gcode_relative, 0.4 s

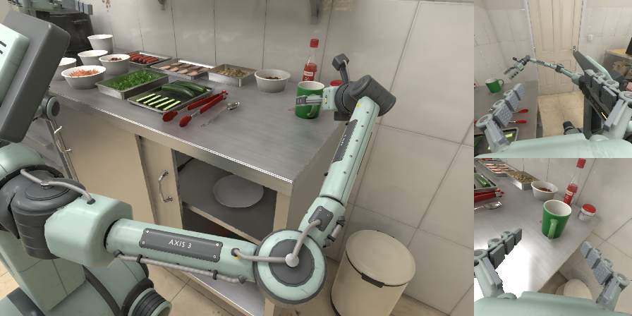R 688 -410 989, 72 56 -41, 61 -79 0, 116. L 351 112 1209, -13 -99 -7, -98 12 17, 116. Camera -22 -610 1273, 70 46 -55, 55 -83 1

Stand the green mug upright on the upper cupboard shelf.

T1 G91 G1 X25.5 Y15.6 Z-10.5
T2 G91 G1 X0.0 Y-0.1 Z0.0
